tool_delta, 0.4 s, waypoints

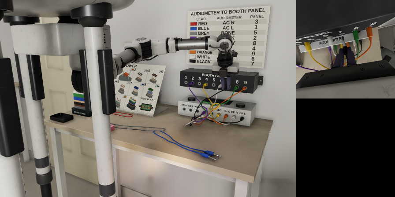R 368 246 1130, 19 94 30, 85 -1 -52, 12. Base. Camera 438, 0 26 97, 100 1 0

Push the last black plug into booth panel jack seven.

R509500503500500500488
